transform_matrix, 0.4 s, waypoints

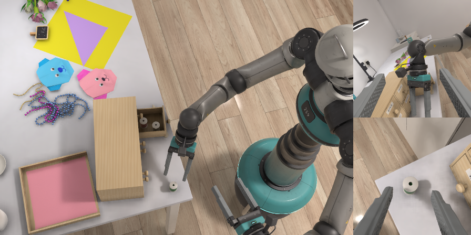R 515 23 77, 32 48 -82, 83 -55 0, 56. L 408 164 299, 18 -98 -7, -91 -14 -39, 80. Camera 701 465 1544, -15 -40 -90, -96 28 4
right matrix: 0.449 0.835 0.318 0.515 0.686 -0.550 0.477 0.023 0.573 0.004 -0.820 0.077; gripper: 0.056
left matrix: -0.372 -0.911 0.177 0.408 -0.132 -0.137 -0.982 0.164 0.919 -0.389 -0.070 0.299; gripper: 0.080

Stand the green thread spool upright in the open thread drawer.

right matrix: 0.450 0.834 0.319 0.526 0.685 -0.551 0.477 0.047 0.573 0.004 -0.819 0.038
